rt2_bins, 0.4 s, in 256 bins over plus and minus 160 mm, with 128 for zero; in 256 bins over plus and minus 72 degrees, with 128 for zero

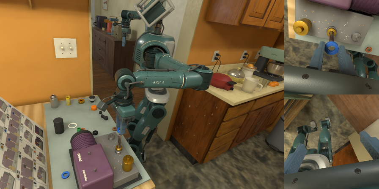R 252 -244 346, 0 0 -100, 0 -100 0, 110. L 180 591 188, 0 0 -100, 50 -87 0, 27. Base. Camera 157 1067 604, -8 -88 -47, -99 1 13

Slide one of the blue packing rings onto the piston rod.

0 128 128 128 128 128 128 0 128 128 121 128 128 128 203 128 128 128
